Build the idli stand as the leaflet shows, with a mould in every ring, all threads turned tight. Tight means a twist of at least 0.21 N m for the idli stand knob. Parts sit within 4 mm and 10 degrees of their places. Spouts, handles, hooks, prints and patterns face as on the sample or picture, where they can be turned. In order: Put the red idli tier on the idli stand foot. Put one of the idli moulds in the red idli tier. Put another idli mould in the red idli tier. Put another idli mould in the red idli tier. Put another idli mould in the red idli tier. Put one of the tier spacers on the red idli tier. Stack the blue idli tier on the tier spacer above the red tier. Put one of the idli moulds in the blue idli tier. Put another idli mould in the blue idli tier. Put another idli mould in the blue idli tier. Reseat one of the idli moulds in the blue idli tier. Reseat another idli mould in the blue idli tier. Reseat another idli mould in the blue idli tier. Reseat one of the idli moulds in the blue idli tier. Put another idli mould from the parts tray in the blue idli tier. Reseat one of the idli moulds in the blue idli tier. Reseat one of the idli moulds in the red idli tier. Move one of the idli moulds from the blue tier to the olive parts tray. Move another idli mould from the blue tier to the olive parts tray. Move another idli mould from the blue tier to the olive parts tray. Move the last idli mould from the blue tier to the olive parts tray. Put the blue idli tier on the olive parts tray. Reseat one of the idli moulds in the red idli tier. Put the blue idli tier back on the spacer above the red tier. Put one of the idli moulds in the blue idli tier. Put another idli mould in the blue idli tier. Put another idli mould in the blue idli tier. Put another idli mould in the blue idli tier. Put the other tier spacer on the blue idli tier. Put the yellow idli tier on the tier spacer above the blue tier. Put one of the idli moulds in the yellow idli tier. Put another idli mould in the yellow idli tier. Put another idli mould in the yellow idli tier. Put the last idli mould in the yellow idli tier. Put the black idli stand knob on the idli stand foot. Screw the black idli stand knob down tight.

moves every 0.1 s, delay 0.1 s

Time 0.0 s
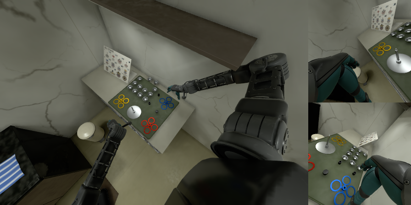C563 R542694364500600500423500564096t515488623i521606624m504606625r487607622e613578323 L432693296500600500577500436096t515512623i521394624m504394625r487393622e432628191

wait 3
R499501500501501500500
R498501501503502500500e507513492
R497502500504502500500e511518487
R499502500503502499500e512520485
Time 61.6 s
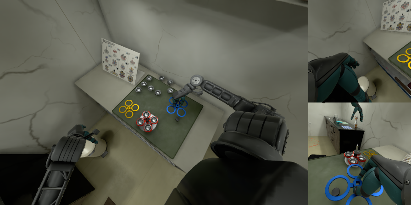C563 R541670332503594466400500491013t515524624i516559626m506545562r490543556e626613290 L413640276500600500577500437096t515512623i521394624m504394625r487393622e414609171

R465491487500480500500
R463491486500480500500
R460490486500480500500
R457489484500482501500
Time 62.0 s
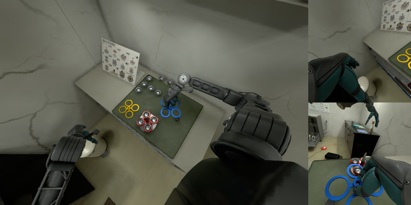C563 R527667327513594468407501463013t515524624i516559626m506545562r490543556e618612305 L413640276500600500577500437096t515512623i521394624m504394625r487393622e414609171

R453488482500486501500
R449487480500492501500
R446487479499496500500
R445488479
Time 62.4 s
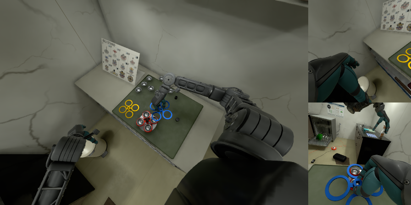C563 R508662320518594471415500448013t515524624i516559626m506545562r490543556e603616316 L413640276500600500577500437096t515512623i521394624m504394625r487393622e414609171

R450493481
R458498483
R471506488
R481510492
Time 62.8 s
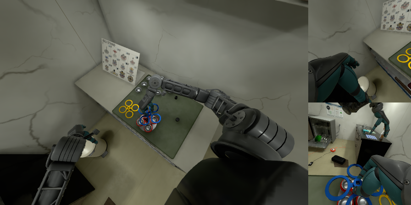C563 R489660312519594471415500447013t515524624i516559626m506545562r490543556e586624318 L413640276500600500577500437096t515512623i521394624m504394625r487393622e414609171

R491509497
hold
hold
R501500500
hold
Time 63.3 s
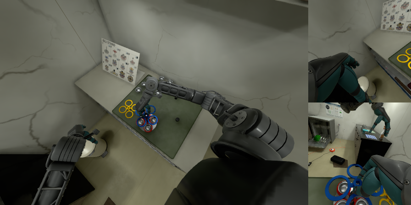C563 R486663311518594471415500447013t515524624i516559626m506545562r490543556e581626317 L413640276500600500577500437096t515512623i521394624m504394625r487393622e414609171

hold
R500504499500501500500
R499508498
R499510498500501500500
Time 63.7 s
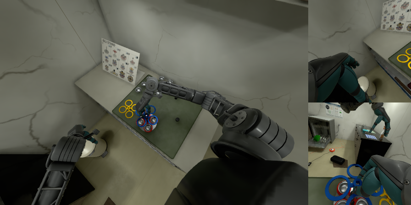C563 R486663311518594471415500448013t515524624i516559626m506545562r490543556e582626317 L413640276500600500577500437096t515512623i521394624m504394625r487393622e414609171

R500510500500501500500
R500510501
R500512500
R500515499
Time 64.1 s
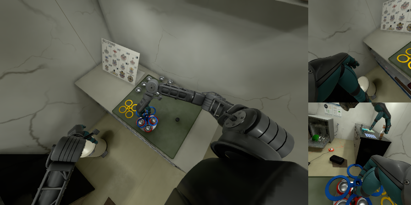C563 R486667310518594470414500449013t515524624i516559626m506545562r490543556e582627316 L413640276500600500577500437096t515512623i521394624m504394625r487393622e414609171

R500520500
R500523500
R500525500
R500521500
